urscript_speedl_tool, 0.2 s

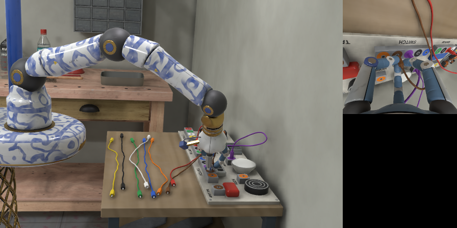R 156 508 1239, 8 90 43, 20 -43 88, 11, tips 0 -10 141, 4 15 143, -16 2 146. Base. Camera 562, 2 27 96, 100 -6 0

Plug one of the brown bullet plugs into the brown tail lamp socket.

speedl(in_tool([0.001, 0.008, -0.005, 0.00, 0.00, 0.00]), a=5)
rq_move(255)
set_thumb([0.000, 0.000, 0.000])
set_index([0.000, 0.000, 0.000])
set_middle([0.000, 0.000, 0.000])
set_base([0.000, 0.000, 0.00])
